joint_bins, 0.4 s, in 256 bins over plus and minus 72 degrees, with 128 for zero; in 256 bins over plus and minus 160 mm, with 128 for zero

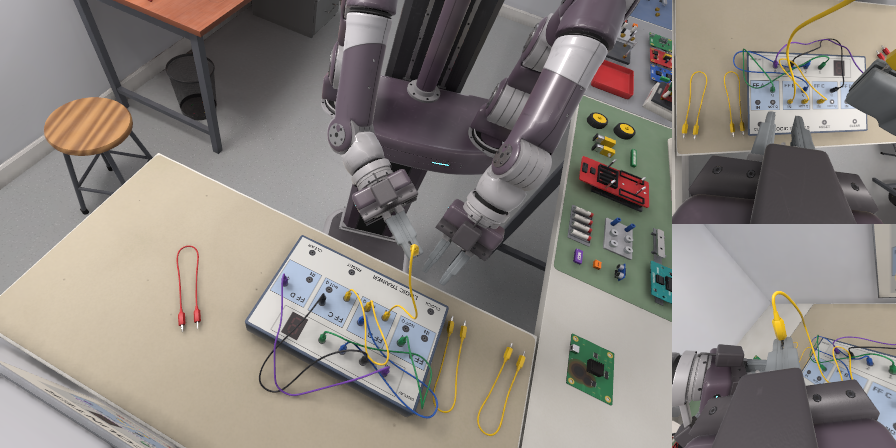R joints -7 0 33 114 135 49 -131, 516 -14 299, 73 63 -25, 51 -76 -42, 3. L joints -14 11 14 108 22 20 -30, 498 51 226, 43 -24 -87, -43 -90 4, 26. Torso joints 720. Base. Camera 844 -139 806, -56 -1 -83, -20 97 12

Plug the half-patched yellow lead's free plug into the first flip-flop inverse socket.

126 133 132 123 130 129 117 1 130 124 119 124 115 148 144 70 128 128 128 128
